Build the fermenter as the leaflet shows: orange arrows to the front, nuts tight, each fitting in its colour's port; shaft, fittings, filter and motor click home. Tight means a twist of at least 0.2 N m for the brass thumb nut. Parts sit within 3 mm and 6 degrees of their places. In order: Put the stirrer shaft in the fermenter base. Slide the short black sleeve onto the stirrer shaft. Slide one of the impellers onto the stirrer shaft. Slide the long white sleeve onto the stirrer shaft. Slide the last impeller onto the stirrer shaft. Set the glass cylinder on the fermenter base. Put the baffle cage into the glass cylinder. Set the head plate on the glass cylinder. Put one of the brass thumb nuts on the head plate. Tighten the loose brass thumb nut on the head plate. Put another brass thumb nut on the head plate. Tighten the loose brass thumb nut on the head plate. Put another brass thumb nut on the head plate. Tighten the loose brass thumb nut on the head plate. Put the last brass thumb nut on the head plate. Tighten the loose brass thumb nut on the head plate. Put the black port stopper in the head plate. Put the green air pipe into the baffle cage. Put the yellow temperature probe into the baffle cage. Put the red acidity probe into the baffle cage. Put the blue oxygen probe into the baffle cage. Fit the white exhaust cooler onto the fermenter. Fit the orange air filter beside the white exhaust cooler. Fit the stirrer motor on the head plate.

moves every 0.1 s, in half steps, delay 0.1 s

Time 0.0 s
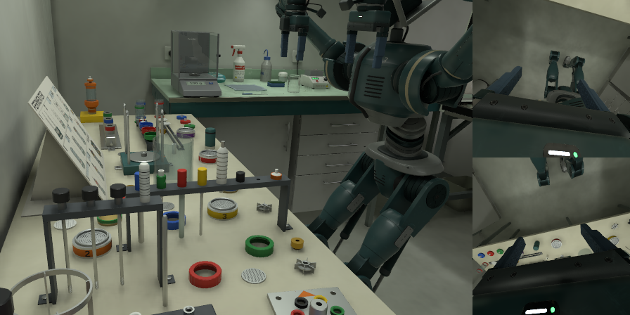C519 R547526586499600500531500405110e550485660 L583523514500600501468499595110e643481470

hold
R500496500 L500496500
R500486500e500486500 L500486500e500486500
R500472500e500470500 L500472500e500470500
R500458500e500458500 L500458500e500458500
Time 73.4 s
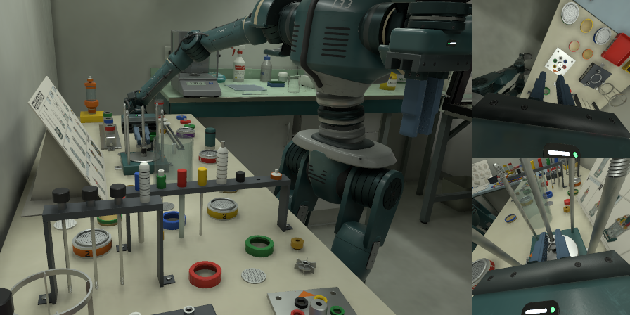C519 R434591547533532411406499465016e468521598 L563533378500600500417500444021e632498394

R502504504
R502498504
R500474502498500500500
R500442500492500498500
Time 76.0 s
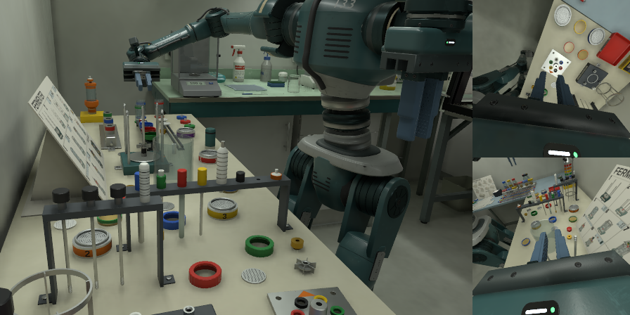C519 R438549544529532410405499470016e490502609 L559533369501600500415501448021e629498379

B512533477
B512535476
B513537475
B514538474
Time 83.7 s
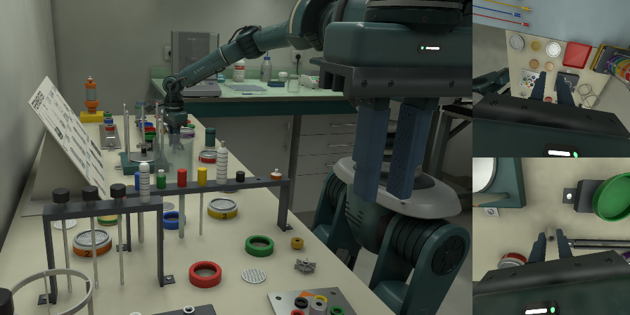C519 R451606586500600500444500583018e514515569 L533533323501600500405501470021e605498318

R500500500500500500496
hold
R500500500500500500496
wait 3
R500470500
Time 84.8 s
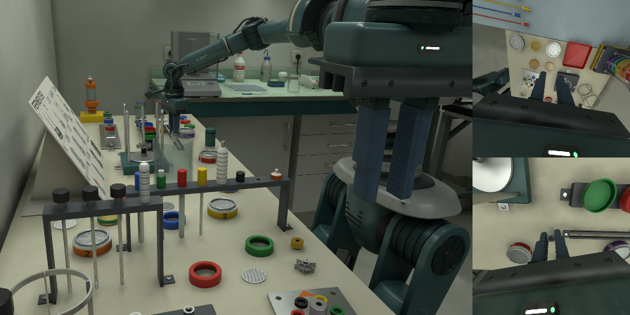C519 R451589586500600500444500583015e520506573 L533533323501600500405501470021e605498318

R498388499
R493390489
R488394476
R476408455
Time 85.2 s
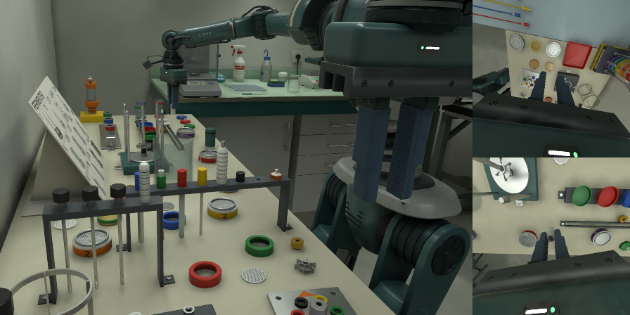C519 R450565583500600500444500583015e524500575 L533533323501600500405501470021e605498318

R466424433
R457452414499498498500
R452474405e450522476
R452490403e447518471
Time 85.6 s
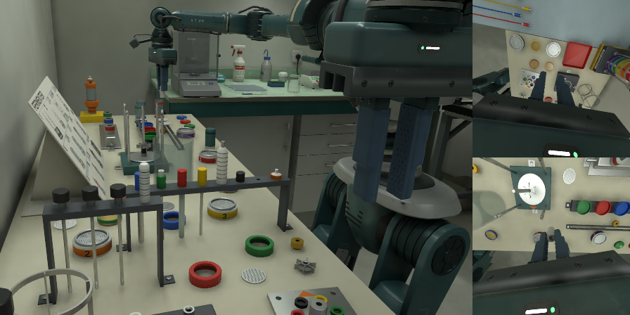C519 R442554567500600500444500583015e516504571 L533533323501600500405501470021e605498318

R455494408
R463498425500498500500
R472500443
R485510467
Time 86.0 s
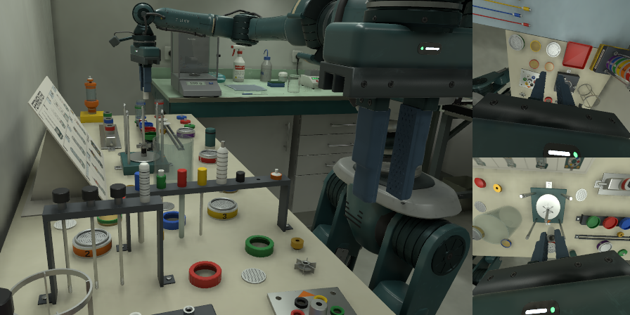C519 R434553551501600500443500582015e507507565 L533533323501600500405501470021e605498318

R494520485
R499516496
hold
R500500500
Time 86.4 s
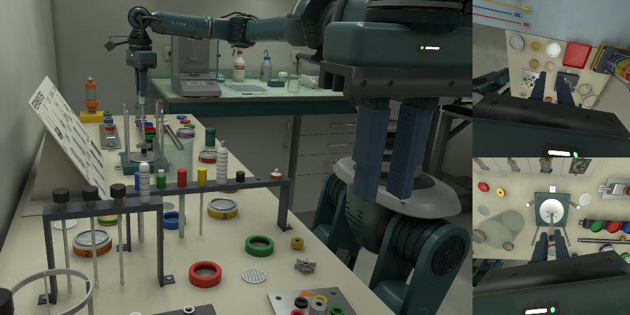C519 R433555549500600500443500582015e506507564 L533533323501600500405501470021e605498318

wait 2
R502512501
R505524503
R503528503
R501524502
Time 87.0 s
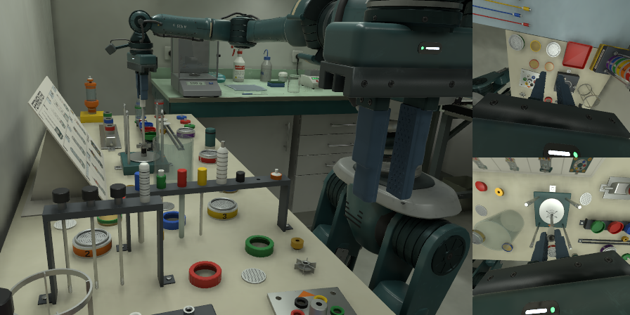C519 R434559549500600500443500582015e507508565 L533533323501600500405501470021e605498318

R500514500
hold
hold
R499516498495500505508
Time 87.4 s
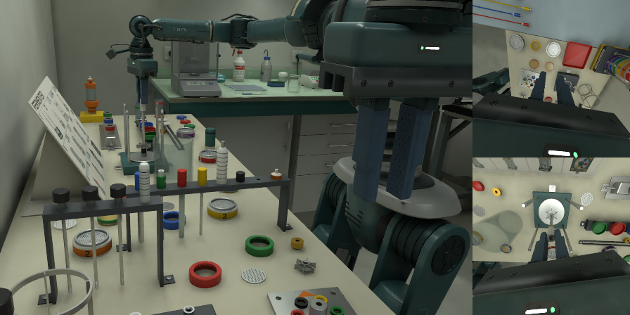C519 R433561549500600500443500582014e507508565 L533533323501600500405501470021e605498318

R499530498491500513500
R499530498482500527500
R497518497473500538500
R497510497467500546500
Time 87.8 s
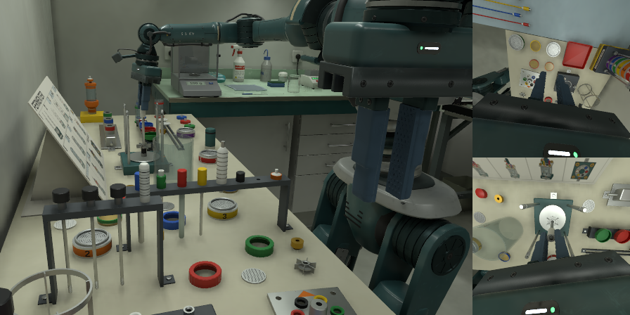C519 R433566549483598488443500582015e516506571 L533533324501600500405501470021e605498318

R497508495467500546508
R497508495467500546500
R497508495467500546500
R497508497472500541500
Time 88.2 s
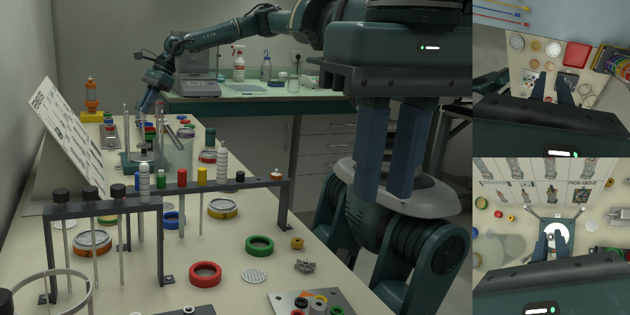C519 R432568548452581466443500582015e528497576 L533533324501600500405501470021e605498318

R499506496476500533500e523500508
R497506497479500530500
R497506497479500528500
R497506497481500528500
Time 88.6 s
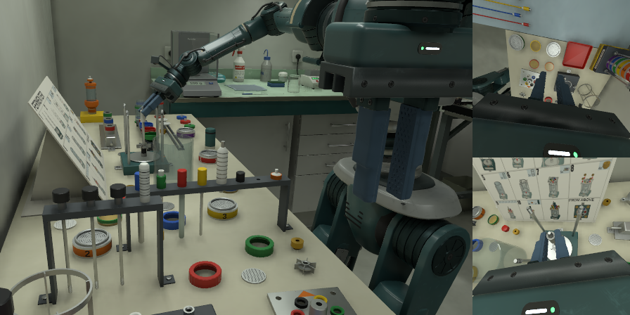C519 R432569548435561455443500582015e532498577 L533533323501600500405501470021e605498318

R497506497481498528500
R498508494479498528500
R498510494477498531500
R497514497479500530500
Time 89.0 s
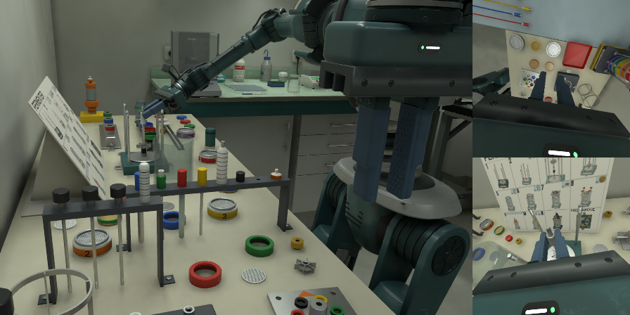C519 R432571548424539447443501582015e532502577 L533533324501600500405501470021e605498318

R497530497487500522500
R498546499493500512500
R499558498
R499560498
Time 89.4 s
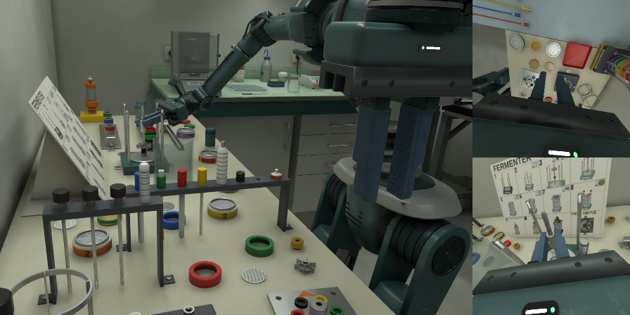C519 R432579548421526445443500582015e521506573 L533533323501600500405501470021e605498318

R499552498e465528478
R499540498
R501524498
hold
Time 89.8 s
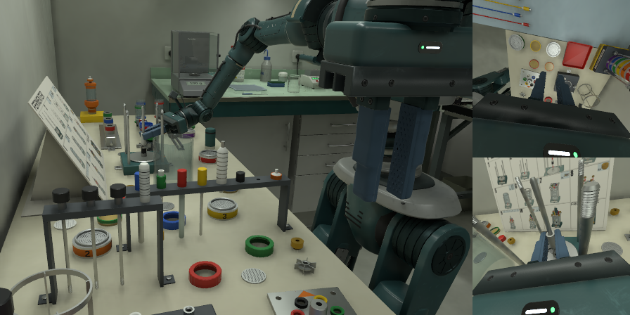C519 R432586548420525445443500582015e516510570 L534533323500600500405501470021e605498318

hold
R502510499501500498511
R502506499
R499498498
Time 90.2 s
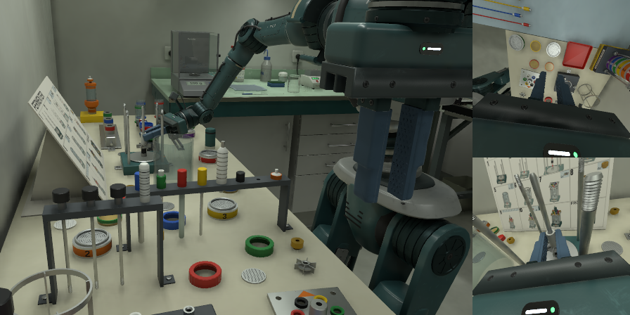C519 R432588548420526445443500582026e515510570 L533533323501600500405501470021e605498318

hold
R500490500
R499472502
R497448503499500502500
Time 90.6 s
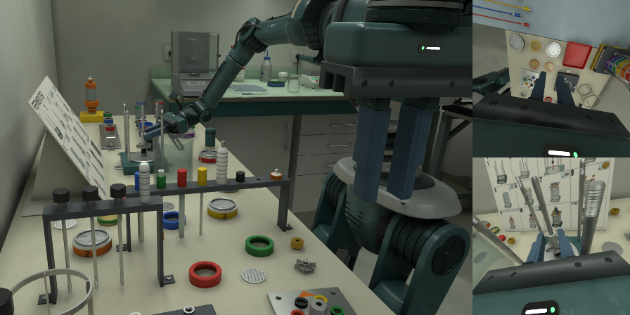C519 R432585548420526445443500582026e518509571 L533533323501600500405501470021e605498318

R498424501
R500412500
R500414500
R500428500
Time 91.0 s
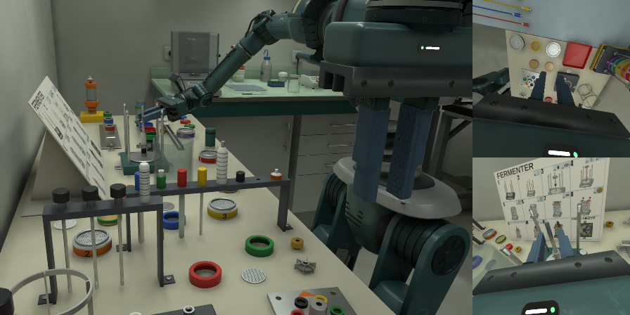C519 R432567548420525445443499582026e529502577 L533533323501600500405501470021e605498318

R500448500
R498464501
R498480501
hold
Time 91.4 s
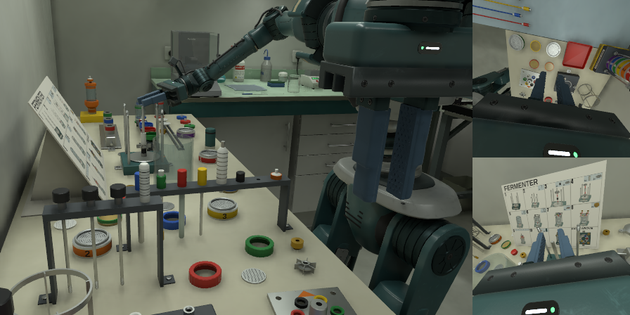C519 R431559548420525445443499582026e535500578 L533533323501600500405501470021e605498318

hold
hold
hold
R501484498500500500540
R506468492500494500500
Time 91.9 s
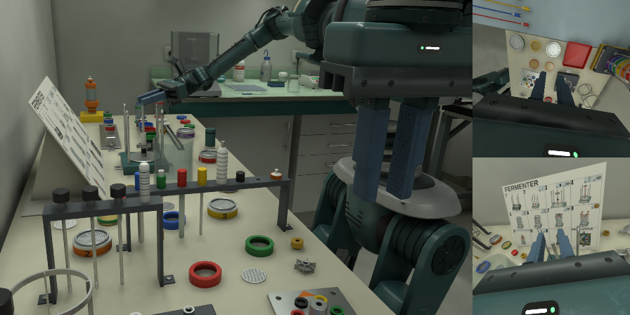C519 R431558548420525445443499582028e535499578 L533533323501600500405501470021e605498318

R521470476503480497500
R536484455506462492500
R548498440510448489500
R558506431513438488500
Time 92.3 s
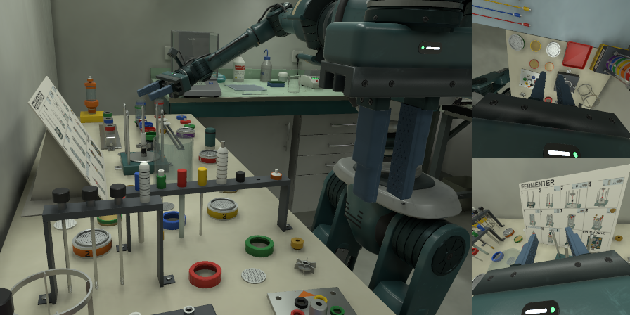C519 R438554540437531429425499566064e536497578 L533533323501600500405501470021e605498318

R565510427516434490500
R566510429516432492500
R566510431517432493500
R567510433517432495500
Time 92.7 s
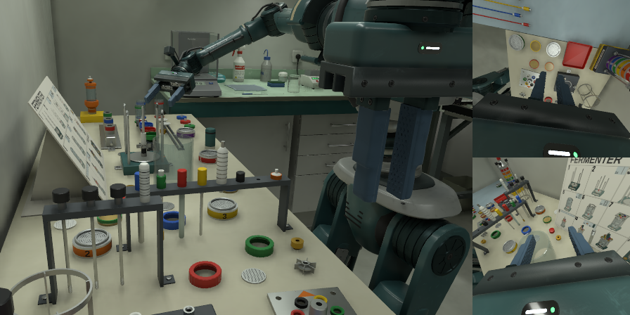C519 R452556525479544413403499523066e530498577 L533533323501600500405501470021e605498318

R567510434518432499500
R564510437519432501500
R563510440518434504500
R563510442518434506500
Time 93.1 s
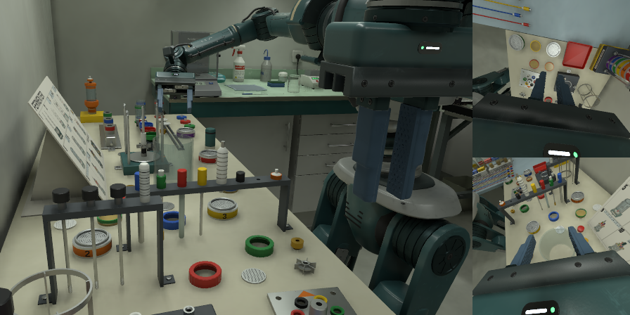C519 R466558511521556420403499474066e522502574 L533533323501600500405501470021e605498318

R563508442517432508500
R561508442515432510500
R560508445515434510500
R558508445514434513500
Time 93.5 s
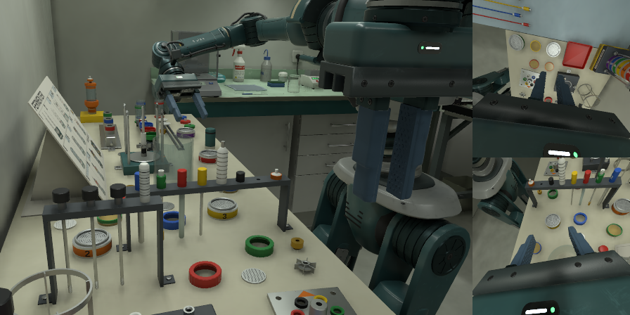C519 R479560499550568446427499431066e513507569 L533533323501600500405501470021e605498318

R556508446510434516500
R554508446508434516500
R552508447508434516500
R550508445507434517500
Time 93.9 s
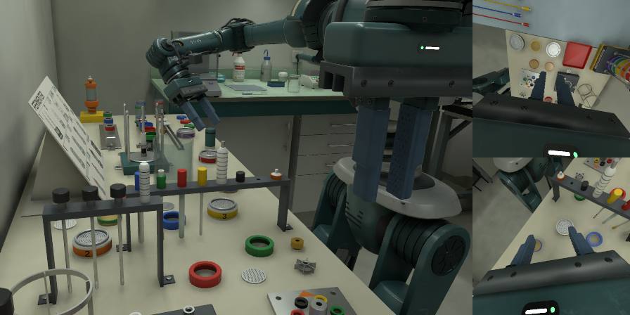C519 R490562488560577479468499405066e501512560 L533533323501600500405501470021e605498318

R550508445503434518500e441516435
R550508445501434518500
R547508444499434519500
R545508443496434518500
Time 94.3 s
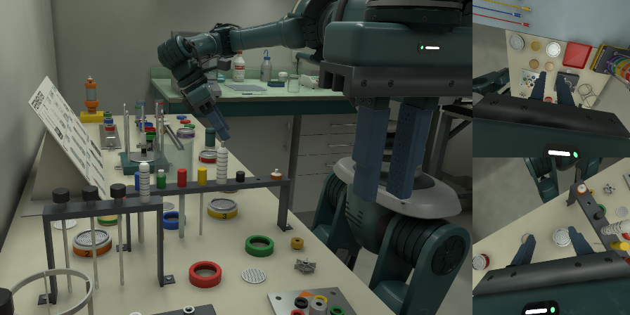C519 R501564476551586508517500401066e489516544 L533533323501600500405501470021e605498318

R545508443492434517500
R544508441490434517500e458506406
R544508439490434515500e460490397
R543506437487434514500e468488395
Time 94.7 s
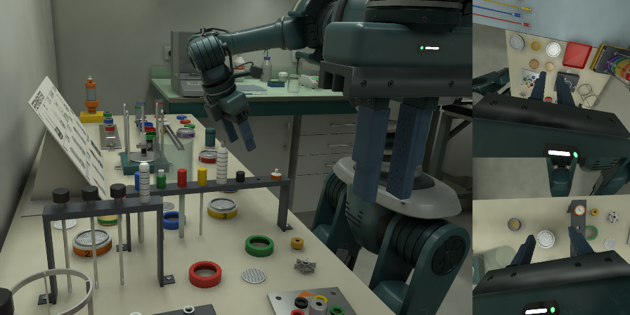C519 R510566463531592524561500421066e480517524 L533533324501600500405501470021e605498318

R543506437487434512500e476490395
R543506437485436512500e482478395
R545508434482436509500e492480399
R544506432481434507500e501490402
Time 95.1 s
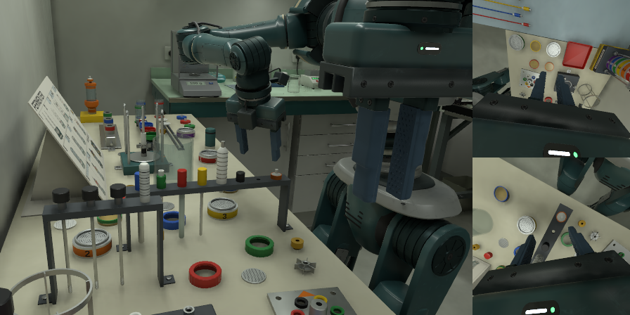C519 R519567450511596524591500459066e476514501 L533533323501600500405501470021e605498318

R546508432483434505500e508500407
R548508431482434501500
R548512431481434497500
R548518431480434495500
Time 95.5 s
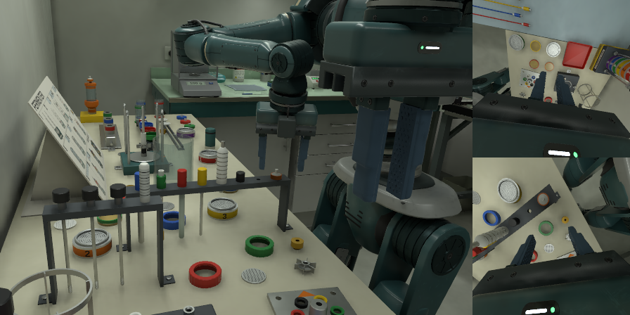C519 R529569435500599514600499507066e479514483 L533533323501600500405501470021e605498318

R550532431480436495500
R547550436481440497500
R535576451485456498500
R521594472491474498500
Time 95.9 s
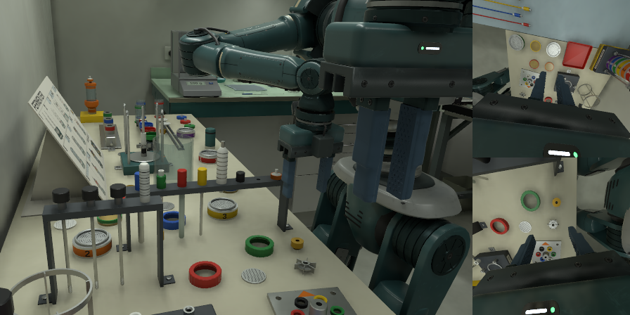C519 R538580422499600501588500547066e484520472 L533533323501600500405501470021e605498318

R509596487496488499500
R503584497498496499500
R500564500
R498544501
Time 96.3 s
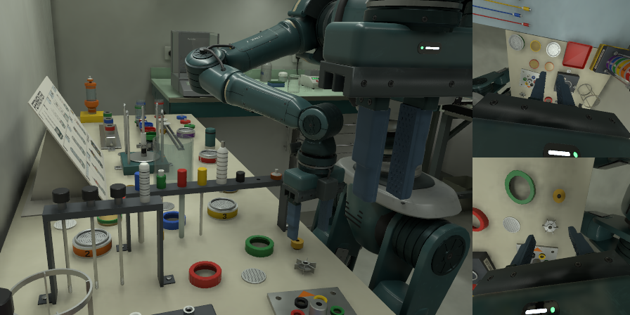C519 R539598420500600500585500552066e487528471 L533533323501600500405501470021e605498318

R500522500
R501508502
hold
hold
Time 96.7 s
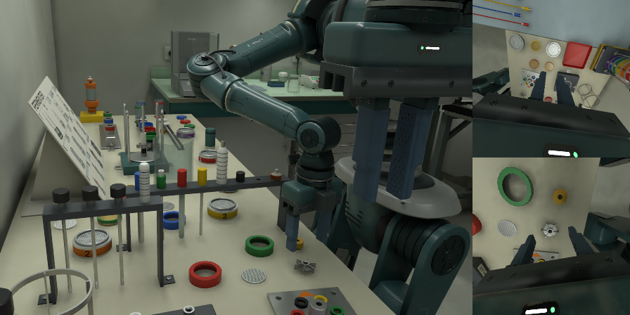C519 R539601420500600499585501552066e488529472 L533533323501600500405501470021e605498318

hold
R500502494500516500500e505514503
R499504490500534500500
R501508489502544499500
R501514489502544499500
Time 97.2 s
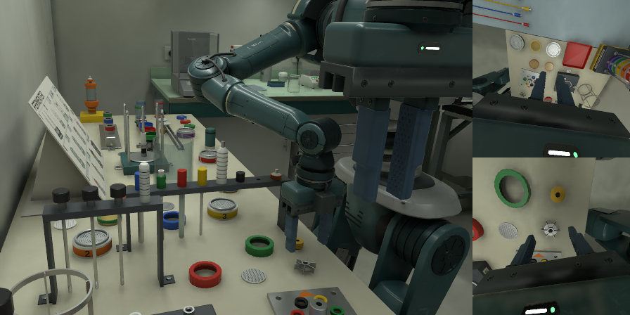C519 R539601419500600500592500538066e489533472 L533533323501600500405501470021e605498318

R502530491500532500500
R501542496500518500500
R500542500
R500534500
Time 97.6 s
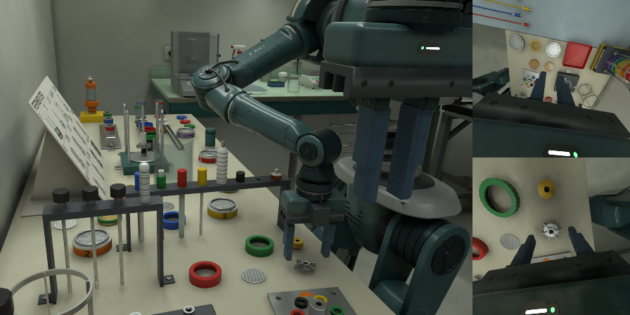C519 R540608418500600500598500518066e491537472 L533533323501600500405501470021e605498318

R500520500
hold
hold
R500500500
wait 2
R500500500500500500460
